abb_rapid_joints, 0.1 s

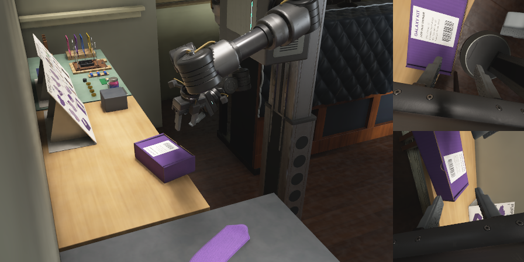R joints -12 19 -77 121 69 -23 -104, 309 -67 920, 87 22 -44, 43 11 90, 60. L joints 75 15 -103 120 -70 -27 115, 365 42 954, 6 -23 -97, -97 -24 0, 60. Torso joints 882. Base. Camera 832 1291 1650, -33 -81 -48, -92 38 -1
T_ROB_R: MoveAbsJ [-12.0,18.6,-77.2,121.1,68.7,-23.5,-104.0], vmax, fine, tool0;
T_ROB_R: g_MoveTo 59.8;
T_ROB_L: MoveAbsJ [74.9,14.7,-102.5,120.3,-69.9,-27.1,114.6], vmax, fine, tool0;
T_ROB_L: g_MoveTo 59.8;
Set_torso [881.9];
Set_base [0.0,0.0,0.0];

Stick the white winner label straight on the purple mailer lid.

Stop;
